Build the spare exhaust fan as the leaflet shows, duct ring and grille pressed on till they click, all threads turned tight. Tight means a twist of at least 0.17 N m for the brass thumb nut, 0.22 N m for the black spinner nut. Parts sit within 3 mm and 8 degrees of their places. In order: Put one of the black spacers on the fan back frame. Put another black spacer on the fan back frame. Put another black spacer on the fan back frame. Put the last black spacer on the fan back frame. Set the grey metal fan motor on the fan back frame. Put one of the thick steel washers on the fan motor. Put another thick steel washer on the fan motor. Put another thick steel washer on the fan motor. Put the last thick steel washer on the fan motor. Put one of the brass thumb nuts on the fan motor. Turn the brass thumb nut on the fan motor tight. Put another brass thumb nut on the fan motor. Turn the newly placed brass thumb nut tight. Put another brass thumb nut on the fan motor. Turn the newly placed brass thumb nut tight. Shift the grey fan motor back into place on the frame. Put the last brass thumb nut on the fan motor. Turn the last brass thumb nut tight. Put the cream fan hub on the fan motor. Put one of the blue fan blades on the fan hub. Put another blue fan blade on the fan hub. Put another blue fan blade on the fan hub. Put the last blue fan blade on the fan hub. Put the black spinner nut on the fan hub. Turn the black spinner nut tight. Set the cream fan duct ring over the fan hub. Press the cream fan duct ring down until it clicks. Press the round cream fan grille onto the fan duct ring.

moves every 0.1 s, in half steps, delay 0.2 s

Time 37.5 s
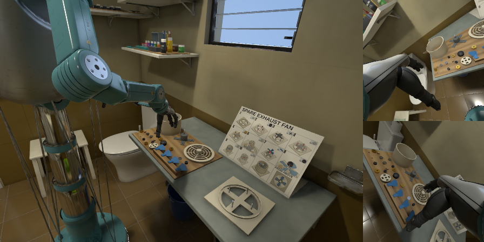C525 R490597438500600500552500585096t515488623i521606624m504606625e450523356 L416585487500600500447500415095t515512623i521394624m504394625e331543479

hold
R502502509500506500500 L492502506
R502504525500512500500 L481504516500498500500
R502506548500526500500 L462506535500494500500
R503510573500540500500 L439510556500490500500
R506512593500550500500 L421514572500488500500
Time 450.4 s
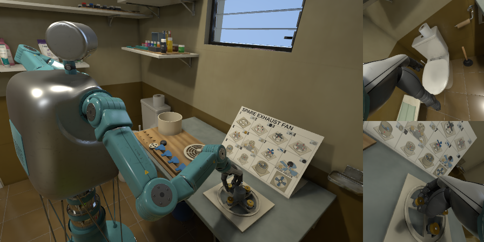C525 R562645404500600500597500526012t511533623i524562625m505557624e491599341 L369616558500600500472500404095t515512623i521394624m504394625e301533512

hold
R501502504500526500500t515524491i497487496
R500502506500546500500
R500502506500538500500
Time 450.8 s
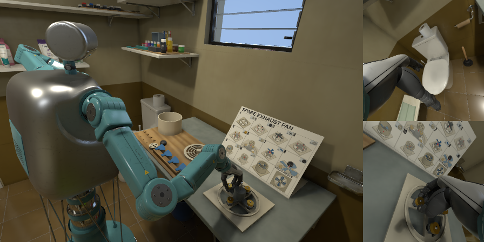C525 R562645404500600500597500524012t511533622i524563624m505557624e491599342 L369616558500600500472500404095t515512623i521394624m504394625e301533512

Rt516524490i497486495
Rt512522491i497483494m500498500
Rm500502502
hold
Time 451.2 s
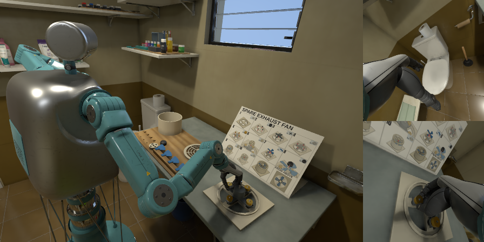C525 R562645404500600500600500504007t515535623i524565625m505550621e491603346 L369616558500600500472500404095t515512623i521394624m504394625e301533512

Rt506511496i499491497m500501500
Rt500500499i501500500m500499499
Rt500499500i500501500m500500499
Rt501499500i500501500m500501500
Rt501498500i500502500m500503500
Rt502498500i500503500m500504500
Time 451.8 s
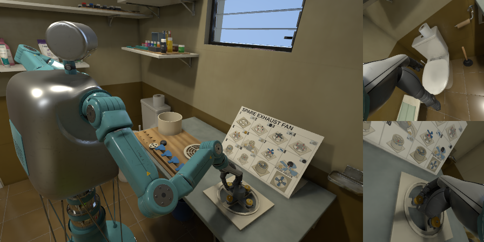C525 R562645404500600500600500504011t513533623i524566625m505551621e491603346 L369616558500600500472500404095t515512623i521394624m504394625e301533512

Rt502492501i500507500m500516502
Rt502490502i500505500m501521504
Rt501493501i500502500m501522504
Rt500497501i500498500m501507502
R501498502500484500500m500499501
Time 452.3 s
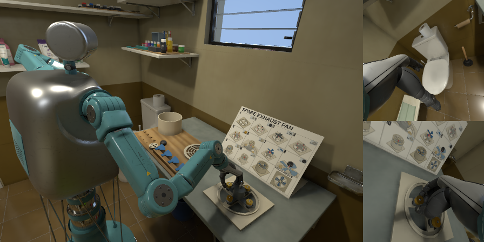C525 R562645405500600500600500503028t515526624i524572625m506565623e491604347 L369616558500600500472500404095t515512623i521394624m504394625e301533512

R504494509500456500500
R503494511500434500500
R500496506500426500500
R499498502502426501500
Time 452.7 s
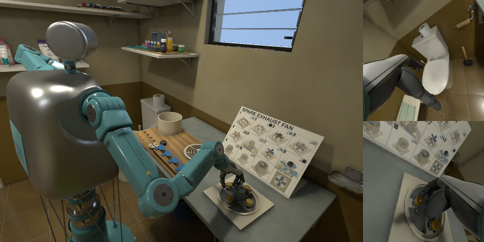C525 R562645405500600500598500517033t515523625i524570625m506571625e491601344 L369616558500600500472500404095t515512623i521394624m504394625e301533512

R500500500502426501500
R502500501500426500500
R502500501500426500500
R502498499502428501500t500501500
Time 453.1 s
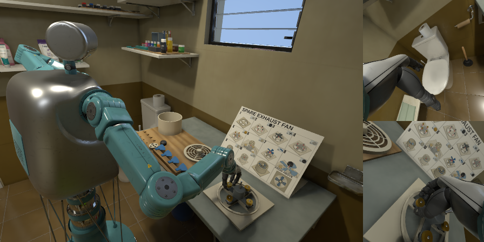C525 R562645406500600500576500565033t515523625i524570625m506571625e495590338 L369616558500600500472500404095t515512623i521394624m504394625e301533512

R501500498502426501500t500507499i500497500m500497500
R499500502500442500500t500503500i500498500m500498500
R499498504500470500500t500504499i500498499m500498499
Rt501510498i499494499m500495499
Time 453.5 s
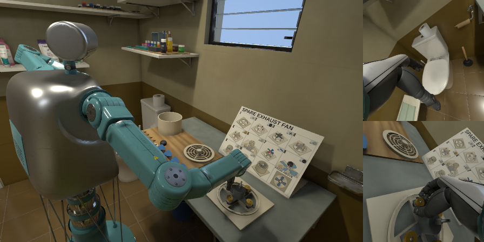C525 R562645406500600500532500595030t515525624i524570625m506570625e500586341 L369616558500600500472500404095t515512623i521394624m504394625e301533512

Rt501517495i499492498m500492497
R500500500500500500500t501517495i499492498
R499500502t500496501i501503501m500503501
Rt500494501i501504501m500505502
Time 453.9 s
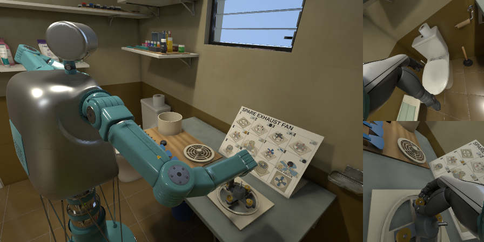C525 R562645406500600500519500598019t515530623i523564624m506564624e502587344 L369616558500600500472500404095t515512623i521394624m504394625e301533512

Rt501500501i500502501m500502502
Rt502514497i499494499m500494499
Rt503525492i498488497m500488496
Rt503527489i498488496m500489495
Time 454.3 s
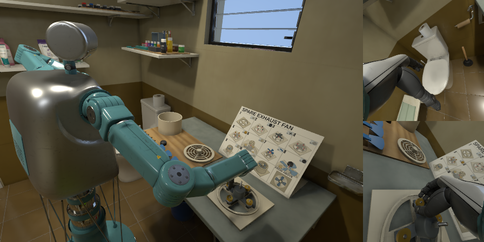C525 R562644406500600500519500598025t515527624i524567625m506567625e502587344 L369616558500600500472500404095t515512623i521394624m504394625e301533512

Rt503527490i498487496m499489496
Rt503526490m499490496
R501500504
Rt504527489i499488496
hold
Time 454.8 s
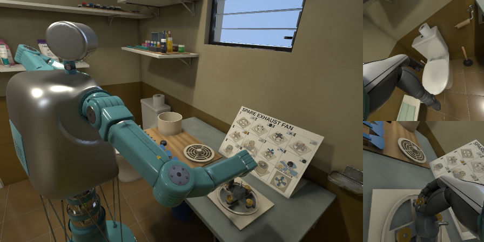C525 R562645406500600500519500598015t514531624i523563625m506561624e502587344 L369616558500600500472500404095t515512623i521394624m504394625e301533512

hold
R499504502500524500500
R499506502500548500500
R499506502500560500500
R501504502502558499500e481494476
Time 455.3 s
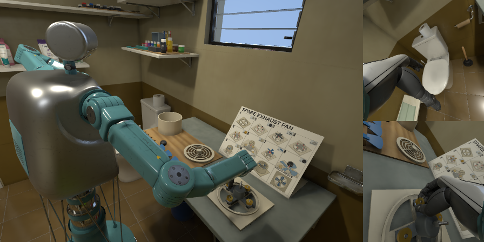C525 R562645406500600499525501597015t514532624i524562625m506561624e501586343 L369616558500600500472500404095t515512623i521394624m504394625e301533512

R501504502502538499500
Rt511527490i498491497
hold
Rt514527490m500489496
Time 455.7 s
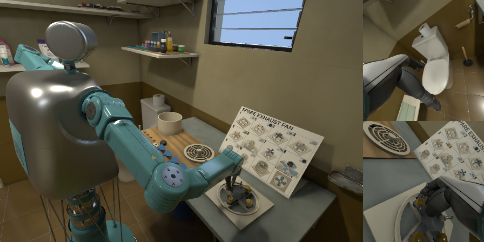C525 R562645406500600500558500582014t508532623i524560624m506562624e498584338 L369616558500600500472500404095t515512623i521394624m504394625e301533512

hold
R502504501500516500500
R502504501499540502500t515527489m499488495
R501504502499560502500i497490496
R499504502500568500500
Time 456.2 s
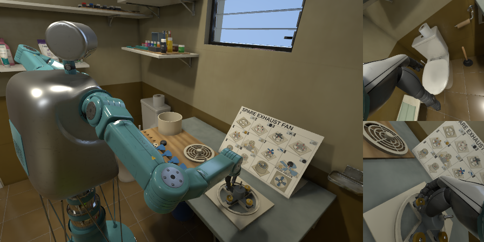C525 R562645406500600500561500579014t509532623i525561624m507562624e497585338 L369616558500600500472500404095t515512623i521394624m504394625e301533512

R501502502501554498500t516527489i496488496m500491496
R504502501501530498500
hold
hold
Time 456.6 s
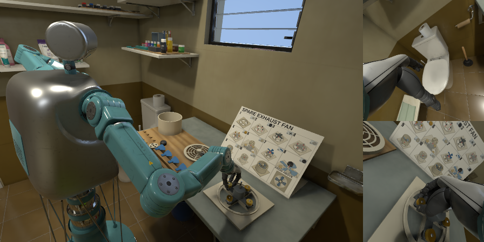C525 R562645406499600500587501549014t512532624i524561624m506562624e495590338 L369617558500600500472500404095t515512623i521394624m504394625e301533512

hold
R501502502500530500500
R501502502500558500500
R501502502500570500500t514527488m499489495
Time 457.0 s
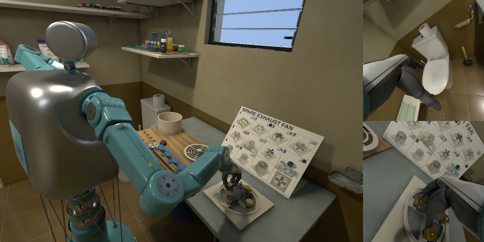C525 R562645406500600500589500545015t513532624i523562625m507561624e495591339 L369616558500600500472500404095t515512623i521394624m504394625e301533512

R501502502501568498500
R501500504501546498500i498486495m499492497
Ri497484494m499495498
Rt512523490i497482493m500501501
